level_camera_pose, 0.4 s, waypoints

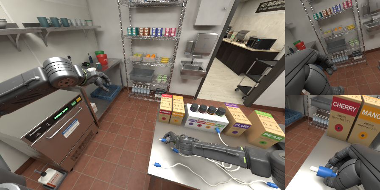R 154 630 326, -45 89 7, 31 8 95, 13, tips 12 26 105, 21 52 106, 5 51 105, -8 33 50, -18 33 45. L -171 252 398, 38 90 23, 9 21 -97, 32, tips 13 -17 104, 20 -62 105, 5 -62 105, -8 -34 55, -18 -33 50. Base. Camera 681, 0 60 80, 100 0 0
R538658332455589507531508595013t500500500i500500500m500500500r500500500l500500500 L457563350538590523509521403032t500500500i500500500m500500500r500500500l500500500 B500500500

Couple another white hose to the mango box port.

R543655334444582512554525580000t503514496i498490497m500496498r500500499 L457563350538590522509521403032
